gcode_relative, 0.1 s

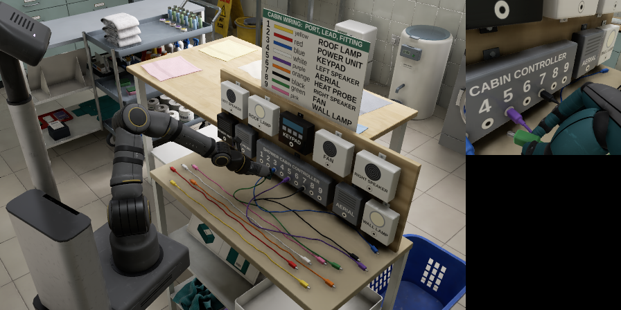R 571 -120 103, 64 9 -76, 13 -99 0, 1, tips 14 29 105, 13 49 106, 5 38 53. Base. Camera -547 -762 1054, 68 48 -56, 57 -82 -1

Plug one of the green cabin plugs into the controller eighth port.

G91 G1 X-3.8 Y-26.8 Z-5.0 A0.0 B0.2 C-3.7 S0.4
